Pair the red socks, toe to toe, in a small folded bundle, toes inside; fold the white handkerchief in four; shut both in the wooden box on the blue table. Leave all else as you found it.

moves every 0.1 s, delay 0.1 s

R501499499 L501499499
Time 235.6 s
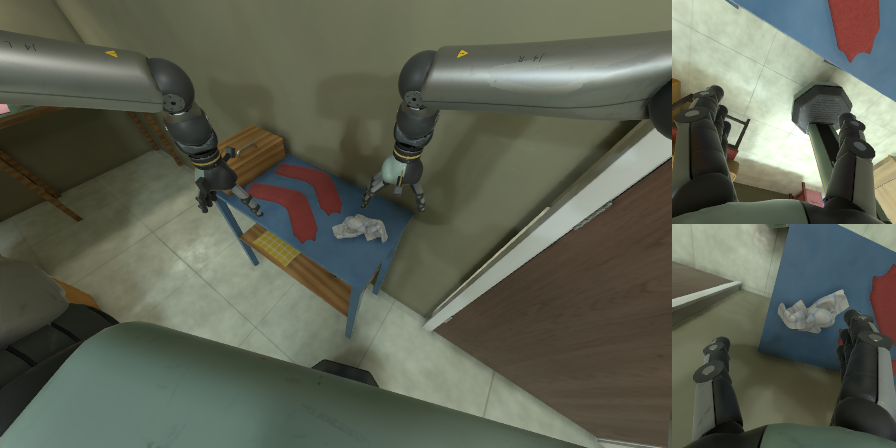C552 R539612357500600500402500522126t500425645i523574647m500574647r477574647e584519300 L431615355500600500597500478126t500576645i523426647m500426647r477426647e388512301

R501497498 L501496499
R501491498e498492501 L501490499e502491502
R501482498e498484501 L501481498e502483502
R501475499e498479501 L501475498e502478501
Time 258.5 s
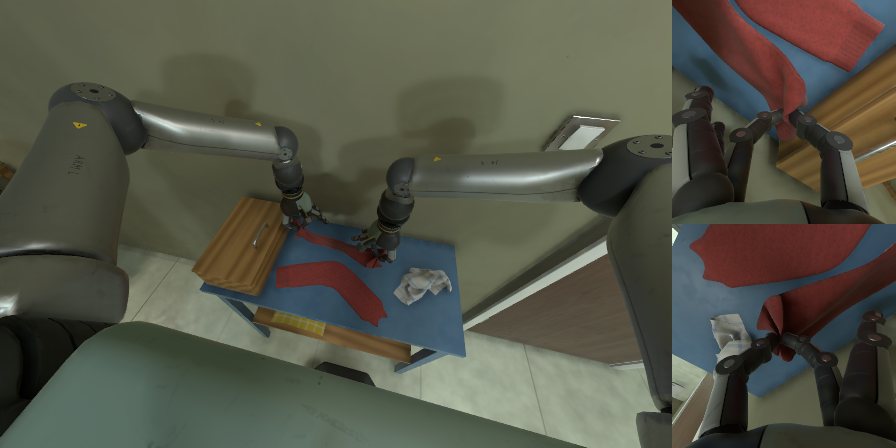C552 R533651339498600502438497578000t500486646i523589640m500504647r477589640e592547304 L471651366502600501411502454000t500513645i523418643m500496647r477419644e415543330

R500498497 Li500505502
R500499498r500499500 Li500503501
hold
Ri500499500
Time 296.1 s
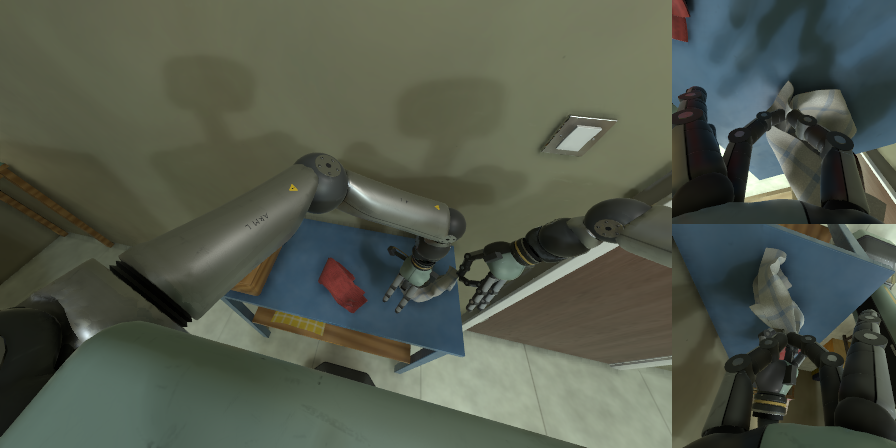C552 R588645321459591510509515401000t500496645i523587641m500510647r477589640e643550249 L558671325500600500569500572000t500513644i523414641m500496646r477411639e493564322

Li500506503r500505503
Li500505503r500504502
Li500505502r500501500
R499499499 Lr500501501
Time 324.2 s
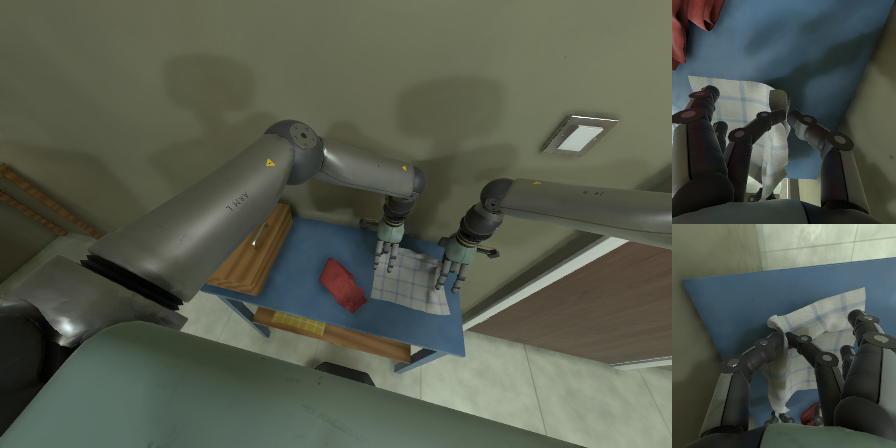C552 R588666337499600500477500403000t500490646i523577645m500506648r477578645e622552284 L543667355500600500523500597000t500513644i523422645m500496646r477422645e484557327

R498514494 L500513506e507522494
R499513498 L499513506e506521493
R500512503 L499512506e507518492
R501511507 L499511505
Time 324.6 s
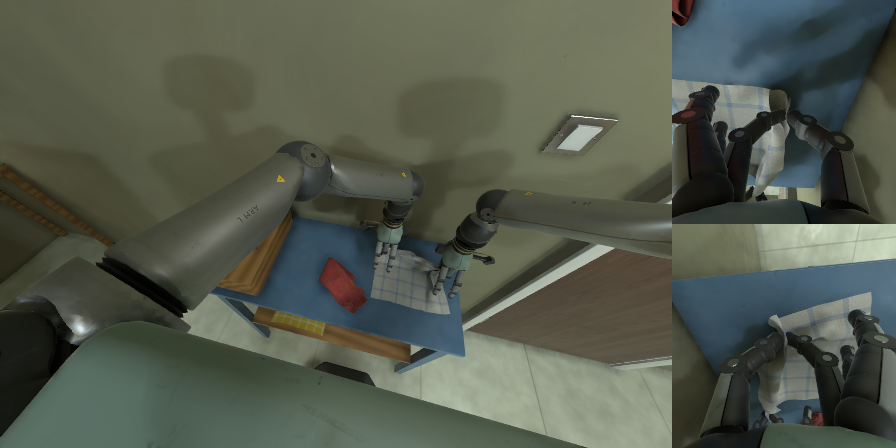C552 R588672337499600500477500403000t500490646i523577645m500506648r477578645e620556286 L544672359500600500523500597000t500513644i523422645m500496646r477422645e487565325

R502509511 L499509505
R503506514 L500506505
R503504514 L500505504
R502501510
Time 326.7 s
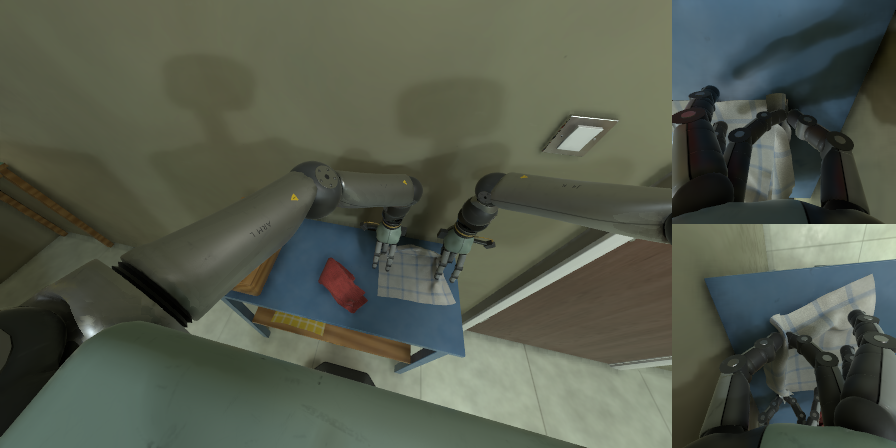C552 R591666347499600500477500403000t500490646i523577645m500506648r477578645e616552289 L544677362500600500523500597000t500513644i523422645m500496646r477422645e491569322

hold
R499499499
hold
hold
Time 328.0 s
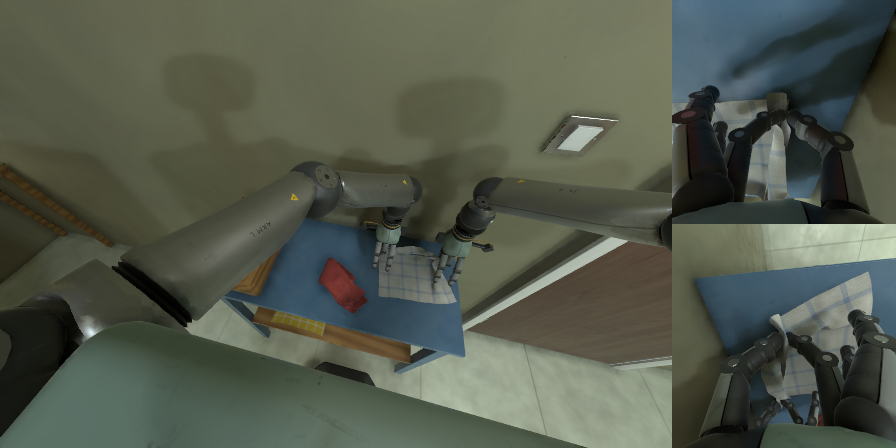C552 R590670344500600500477500403000t500490646i523577645m500506648r477578645e617554289 L544677362500600500523500597000t500513644i523422645m500496646r477422645e490569322

R494507489
R494507488
R495505489
R497503493
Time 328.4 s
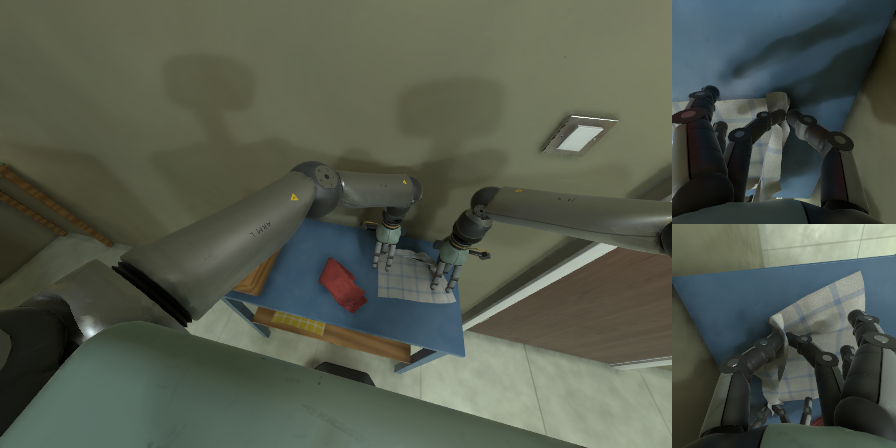C552 R588673340499600500477500403000t500490646i523577645m500506648r477578645e618556288 L544677362500600500523500597000t500513644i523422645m500496646r477422645e491569322

hold
hold
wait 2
R499498500i500501500
R499498502t500516490i500506498m500472482r500507497
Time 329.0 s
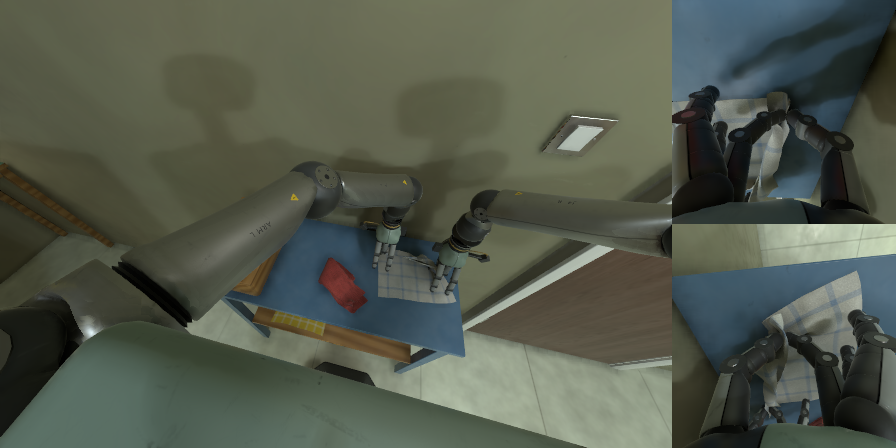C552 R588674340499600500477500403000t500490646i523577645m500506648r477578645e618556288 L544677362500600500523500597000t500513644i523422645m500496646r477422645e491569322

R500498503t500496497i500514493m500500495r500514492
R500499502t500481499i500519489m500520498r500523485
R500499502t500479500i500516489m500525499r500518488
R499498502t500481501i500512491m500524501r500512491
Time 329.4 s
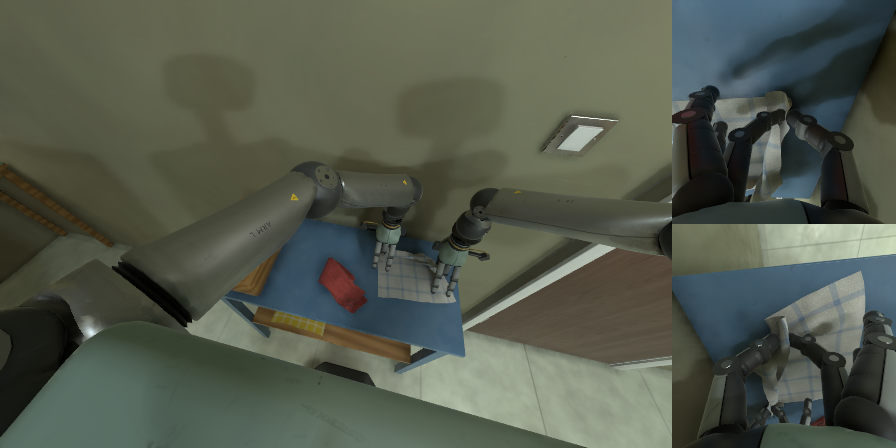C552 R588674341499600500477500403023t500478645i523595635m500519646r477598633e618557288 L544677362500600500523500597000t500513644i523422645m500496646r477422645e491569322

R499498502t500491500i500507494m500511500
R500498502m500503500r500502498
R500498502
R499498502m500499500
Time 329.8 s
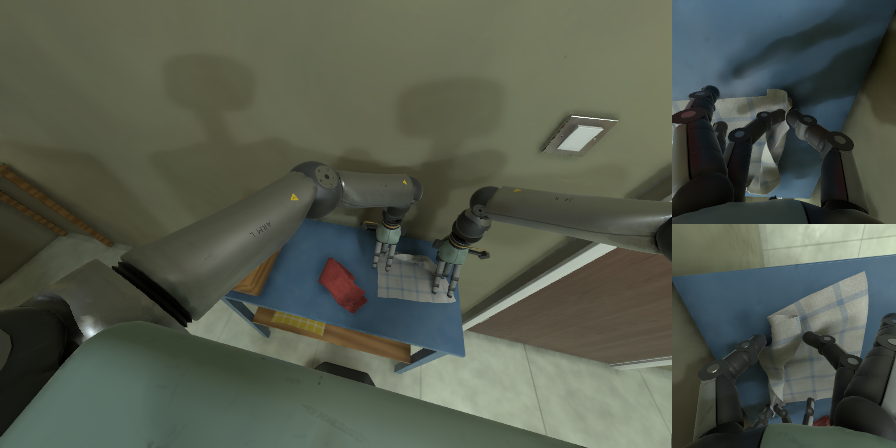C552 R588673342499600500477500403043t500469645i523602630m500530646r477601631e617556289 L544677362500600500523500597000t500513644i523422645m500496646r477422645e491569322

R499498502r500502498
R500498502r500503497
R500498502
R500498502
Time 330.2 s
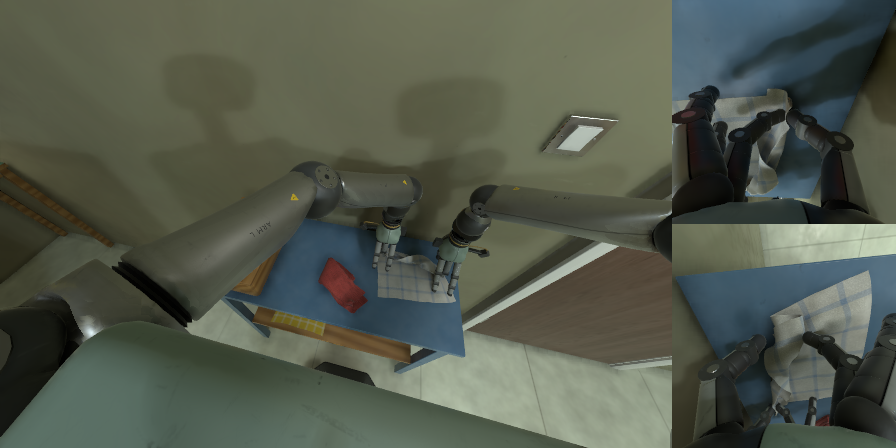C552 R589673344499600500477500403042t500469645i523602629m500529646r477601631e617556289 L544677362500600500523500597000t500513644i523422645m500496646r477422645e491569322

R499499502
R500497502
R501488500
R502478498
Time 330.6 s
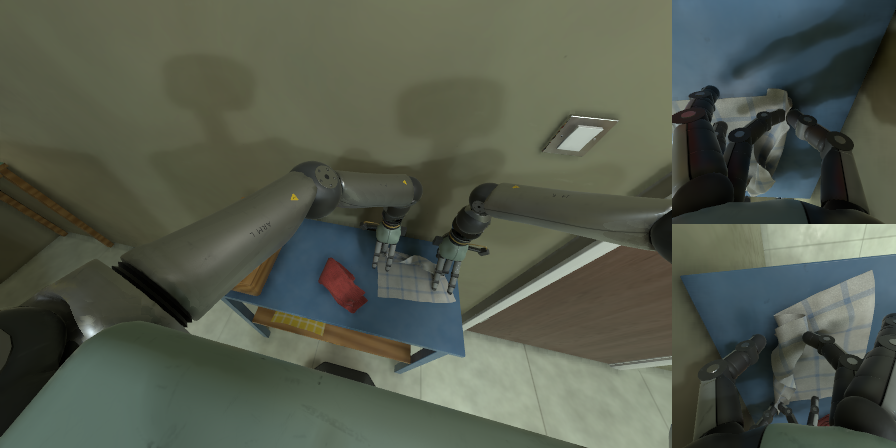C552 R589671344499600500477500403042t500469645i523602629m500529646r477600631e617555289 L544677362500600500523500597000t500513644i523422645m500496646r477422645e491569322

R502473496
R503473496
R503473496e503483496
R502476497499500500500
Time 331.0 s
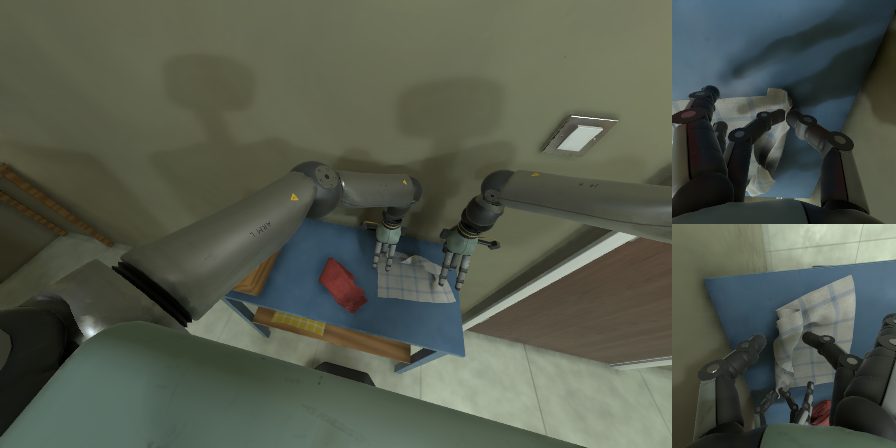C552 R590660343499600501477500403042t500469645i523602629m500529646r477600631e620548286 L544677362500600500523500597000t500513644i523422645m500496646r477422645e490569322

R501484498
hold
hold
hold
hold
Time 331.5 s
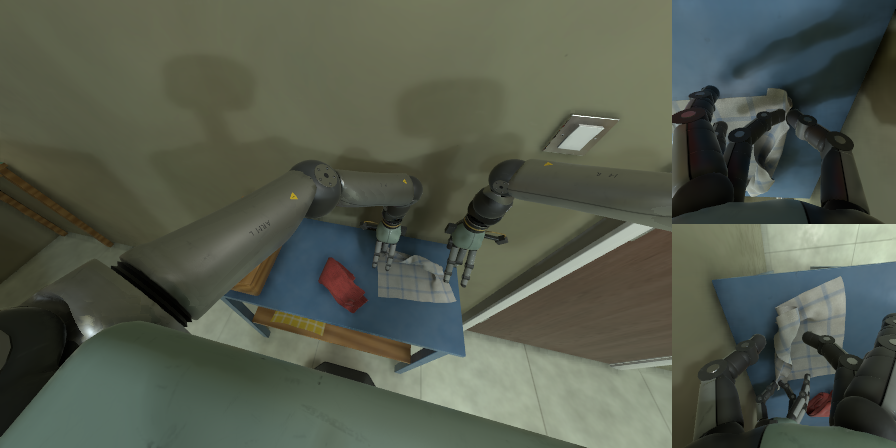C552 R591656343499600500477500403042t500469645i523602629m500529646r477600631e620545285 L544677362500600500523500597000t500513644i523422645m500496646r477422645e490569322

R499499499
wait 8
Lt500478488i500499500m500533477r500499499
L499499499t500488494i500492496m500518488r500492495
L499499500t500505499i500486492m500493498r500481489
Lt500514501i500482489m500479501r500482489
L498498500t500517501i500484489m500477501r500487491
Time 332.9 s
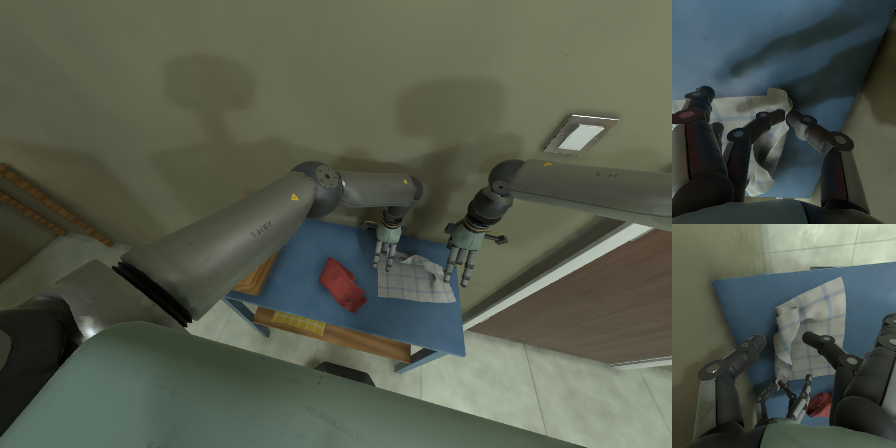C552 R591656343499600500477500403042t500469645i523602629m500529646r477600631e620545285 L544677362500600500523500597002t500513643i523413640m500494644r477410639e491569322

L498499500i500488491m500482502r500490492
L498499500t500507500m500493500
L498499500t500502500i500496497
hold
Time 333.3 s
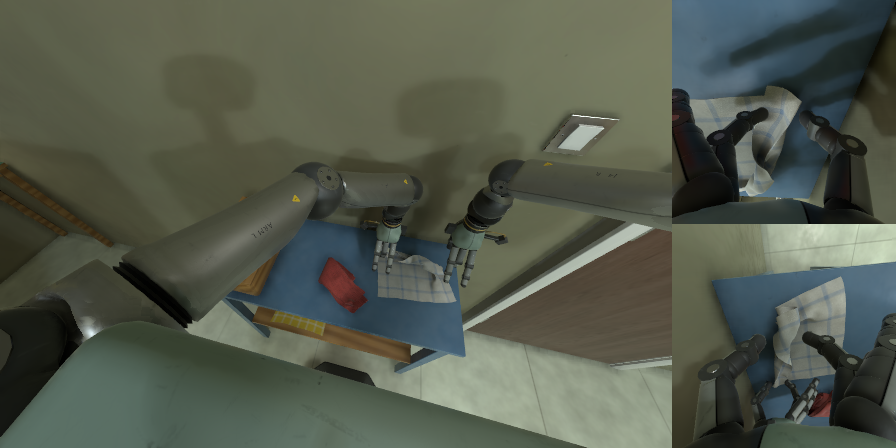C552 R591656343499600500477500403042t500469645i523602629m500529646r477600631e620545285 L544677363500600500523500597037t500528645i523399630m500474646r477397629e491569321

L499499500
hold
L498499499
L498499499
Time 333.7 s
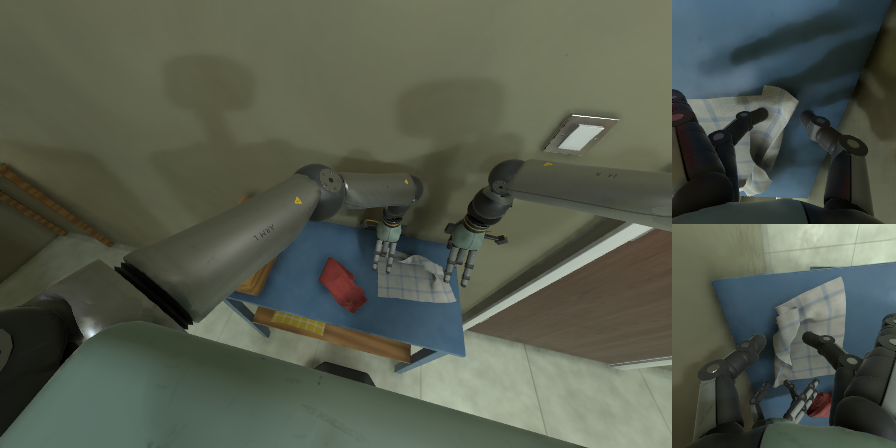C552 R591656343499600500477500403042t500469645i523602629m500529646r477600631e620545285 L545677363500600500523500597036t500528645i523397629m500474646r477397629e492570321

L498497500
L498485497
L498473495
R499499497500499499500 L497470492
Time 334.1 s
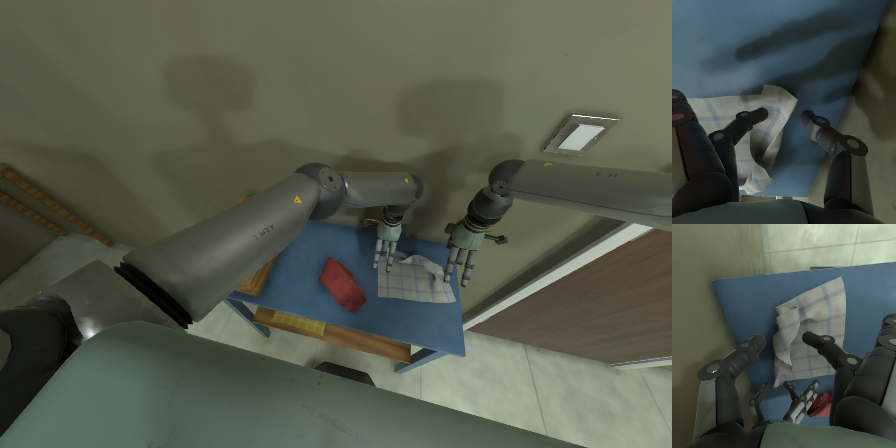C552 R591656343499600500477499403042t500469645i523602629m500529646r477600631e620545285 L545673363500600500523500597036t500528645i523397629m500474646r477397629e489565323

R499500494500498499500t500501500m500499500r500502498 L496474486
R499501490500496500500 L496479481500499500500
R500501487500494500500t500506499i500498502m500491498r500501499 L496484475
R500502483500492500500t500501500i500501500m500499500r500503497 L496489468499498500500
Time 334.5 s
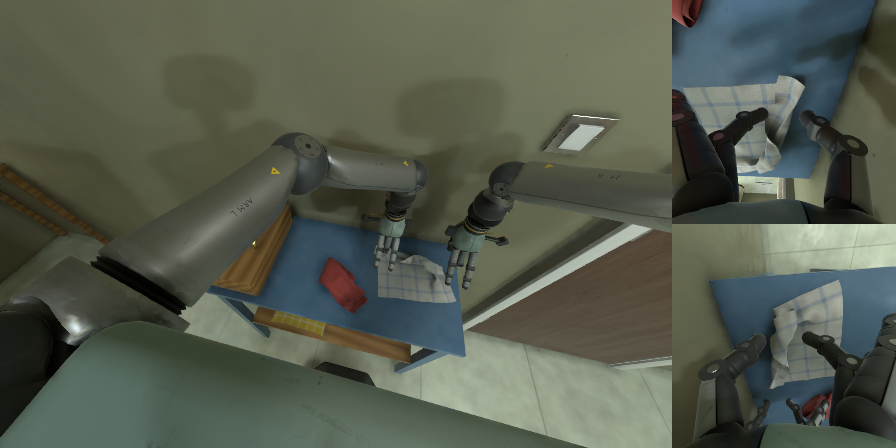C552 R591656340500600499482499402041t500470645i523602629m500528646r477600632e622545284 L544663357500600501522499598036t500528645i523397629m500474646r477397629e482557328

R500503480500491500500t500503500m500497500r500503497 L496493464
R500504478500490500500t500509498i500498502m500488497r500501499 L495497461500498500500
R500503478500490500500t500501500i500500499m500498500r500503497 L495497460
R500503478500490500500t500499501i500501499m500503501r500503498 L496497459499498500500
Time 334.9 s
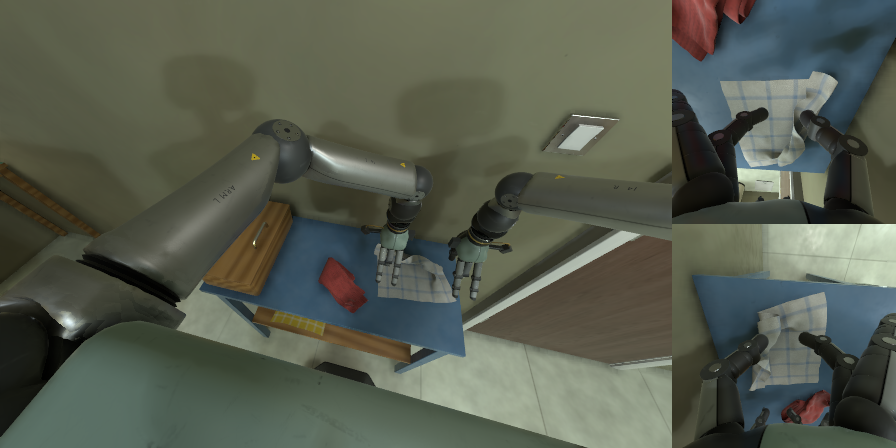C552 R592658332500600499496499400027t500475644i523601631m500520645r477599633e626545279 L543661341500600501519499598036t500528645i523397629m500474646r477397629e476556331

R500503479500490500500 L496498463
R500502486i500504497r500504496 L497499476
Ri500503497r500502498
R499499500500500500500t500499500i500501498
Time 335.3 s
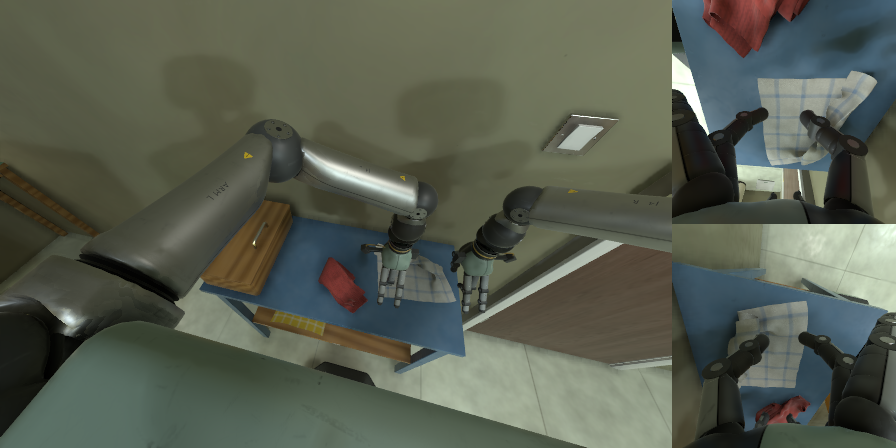C552 R592659325500600500506500400034t500473645i523602630m500525646r477602630e629545276 L542660329500600500518500598036t500528645i523397629m500474646r477397629e475556332

hold
R499502499e501507500 L499501499500499500500
R498514498500498500500i500501500e501519501 L499514497500497500500
R497527497500496500500i500499501e497526505 L499527497500496500500
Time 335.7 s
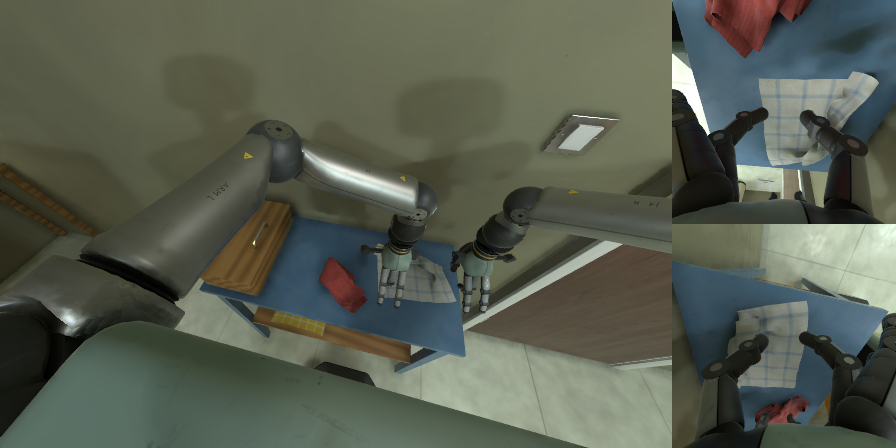C552 R592661325500600500507500400035t500472645i523602629m500525646r477602629e630549276 L542661329500600500517500599036t500528645i523397629m500474646r477397629e476558331

R496530497500496500500i500500501 L499531497500496500500
R496526498500497500500 L499527498501496500500
R497522498501498499500 L499522498
R497519498 L499518498500498499500
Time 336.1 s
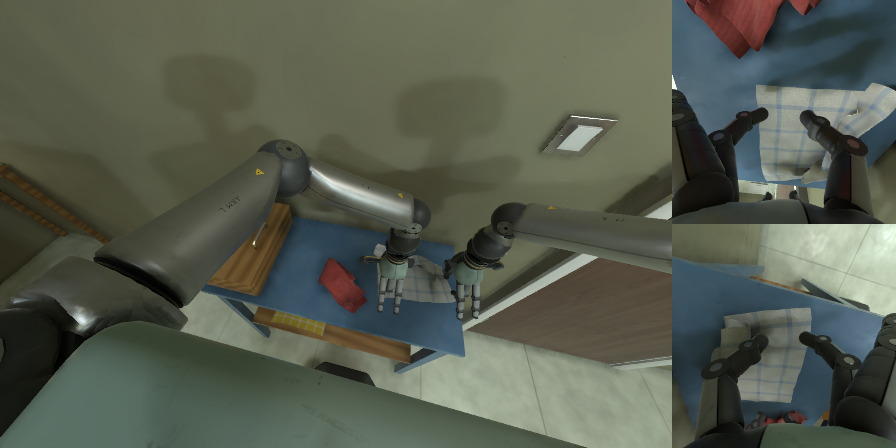C552 R591673324500600499512499401035t500472645i523603629m500525646r477602629e627557278 L542674328499600500511500599036t500528645i523397629m500474646r477397629e478566329

R498515499501499500500 L499515499
R499511499 L498512499
R499506499500500500500 L499507499
hold
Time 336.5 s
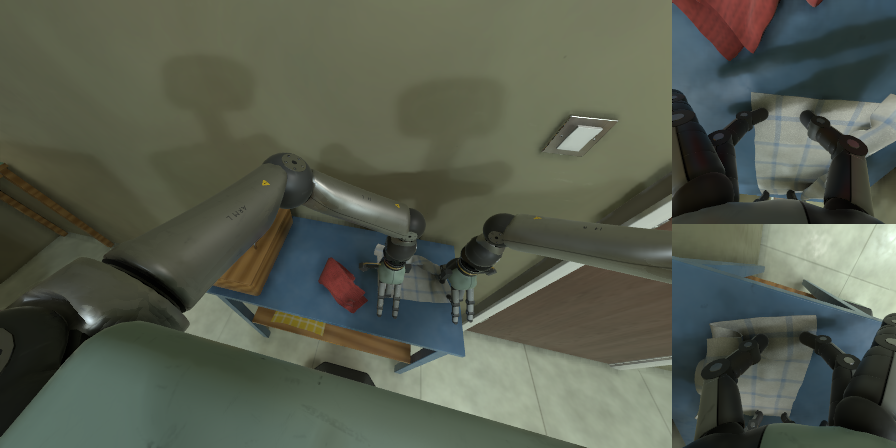C552 R591680324500600500513500401035t500472645i523603629m500525646r477602629e627560279 L542680328500600500509500600036t500528644i523397629m500474646r477397629e478570329

Lt500499500m500503500r500501501
Lt500495499i500503502m500508498r500503503
Lt500493498i500507506m500512497r500507506
R500501499 Lt500493499m500509498r500508506
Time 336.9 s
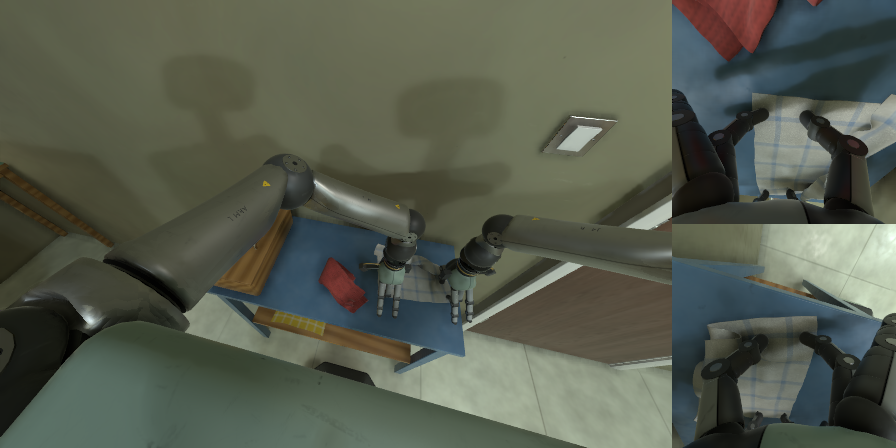C552 R591680325500600500513500401035t500472645i523603629m500526646r477602629e627560279 L542680329500600500509500600030t500526644i523399631m500478645r477399630e478570329

R499502499m500501501 Lt500496500i500506505m500504500r500507506
Li500506505m500499501r500506505
Li500504503r500506504
Lt500500501i500501500m500497501r500500499
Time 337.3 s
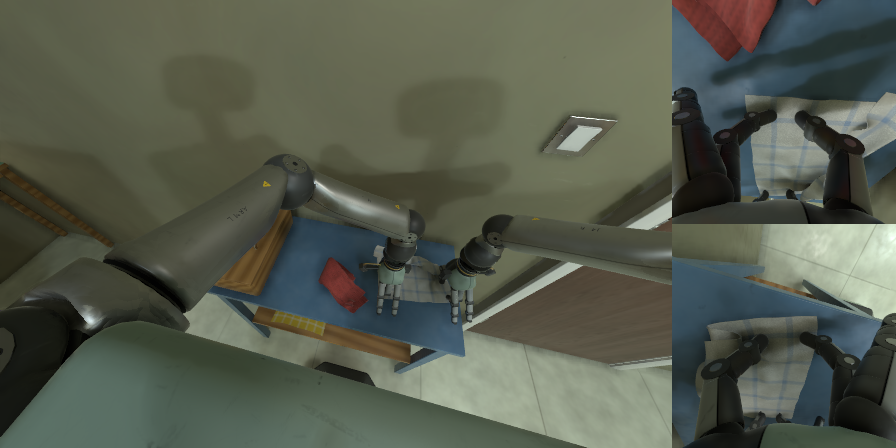C552 R591680325500600500513500401035t500473645i523603629m500526646r477602629e627560279 L542680329500600500509500600020t500522643i523406637m500484644r477406637e478570329

Li500497498m500497501r500496497
Lt500501501i500497498r500491493
Rm500501501 Li500498498m500497501r500491493
Rt500501500m500499501 L499502498t500499501i500497497m500500501r500493494
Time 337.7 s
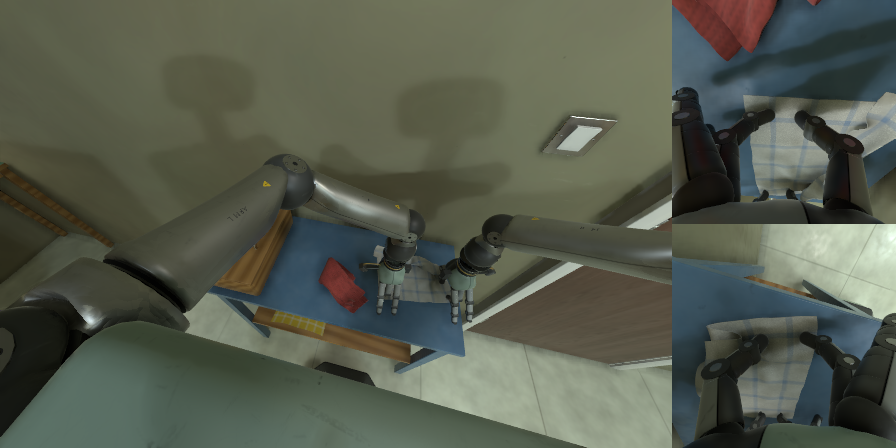C552 R591680325500600500513500401035t500473645i523603629m500526646r477602629e627560279 L542680329500600500509500600022t500522643i523404635m500482645r477407637e479570329

Rt500505500m500495500 Lt500492498m500512496r500495496
L499503498t500483494i500498498m500524489r500498499
Rt500505500m500495500 Lt500477490i500501500m500531483r500501501
Rt500505500m500496500 Lt500481492i500502501m500524487r500504503
